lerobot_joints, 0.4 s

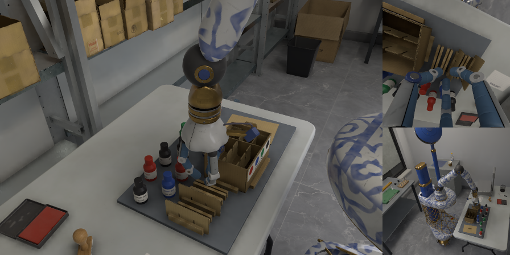R joints -22 43 7 115 -13 23 -53, 423 195 658, 0 0 -100, -5 100 0, 17, tips 0 -16 146, 14 8 147, -14 8 147. Torso joints 412. Base. Camera 90 579 1147, 56 -59 -59, -73 -68 -3
{"j1.pos": -22.2, "j2.pos": 42.9, "j3.pos": 7.3, "j4.pos": 115.0, "j5.pos": -13.1, "j6.pos": 22.8, "j7.pos": -53.0, "grip.pos": 12, "thumb_x.pos": 0.0, "thumb_y.pos": -16.4, "thumb_z.pos": 146.4, "index_x.pos": 14.4, "index_y.pos": 8.2, "index_z.pos": 146.7, "middle_x.pos": -13.7, "middle_y.pos": 7.8, "middle_z.pos": 146.7, "t1.pos": 411.9, "forward.pos": 0.0, "left.pos": 0.0, "turn_left.pos": 0.0}

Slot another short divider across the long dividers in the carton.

{"j1.pos": -23.9, "j2.pos": 45.4, "j3.pos": 9.1, "j4.pos": 112.8, "j5.pos": -16.3, "j6.pos": 22.9, "j7.pos": -56.7, "grip.pos": 12, "thumb_x.pos": 0.0, "thumb_y.pos": -16.1, "thumb_z.pos": 146.7, "index_x.pos": 14.4, "index_y.pos": 7.7, "index_z.pos": 146.7, "middle_x.pos": -13.9, "middle_y.pos": 7.8, "middle_z.pos": 146.7, "t1.pos": 411.9, "forward.pos": -0.1, "left.pos": 0.0, "turn_left.pos": 0.0}
